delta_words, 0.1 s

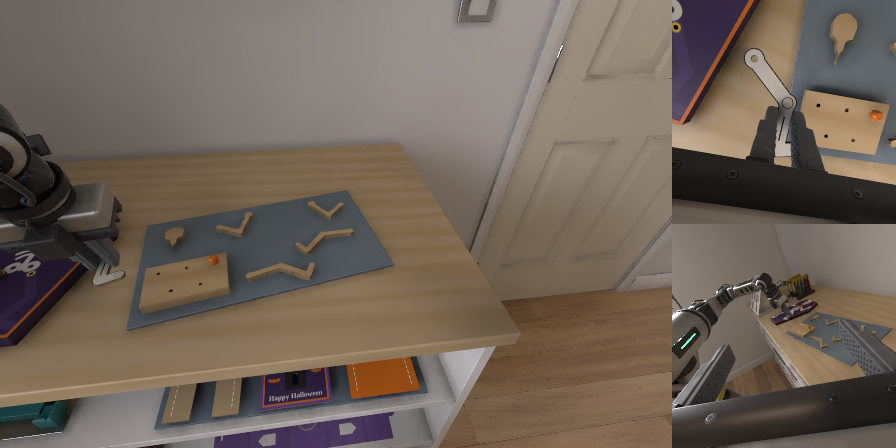R 301 89 201, -97 7 24, 25 11 96, 110. L -321 316 316, -7 96 28, 97 0 26, 15. Camera 403, 0 63 78, 100 0 0

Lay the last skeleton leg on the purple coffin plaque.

R right 0 tipaway 0 L left 45 near 9 cw 9 close 15
